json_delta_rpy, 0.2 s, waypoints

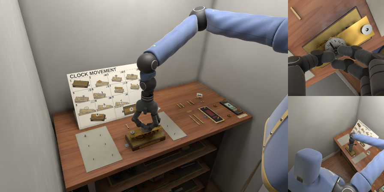R 665 -71 954, -1 0 -100, -94 -34 0, 0, tips 0 -13 159, 15 12 161, -15 1 156. Base. Camera 293 613 1630, 42 -74 -53, -86 -52 4

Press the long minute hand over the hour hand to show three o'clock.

{"arm": {"position": {"x": 0.0, "y": -0.1, "z": -3.3}, "thumb": {"thumb_x": 0.0, "thumb_y": 9.7, "thumb_z": -6.5}, "index": {"index_x": 0.0, "index_y": -13.2, "index_z": -7.6}, "middle": {"middle_x": 0.0, "middle_y": -1.1, "middle_z": -1.2}}}
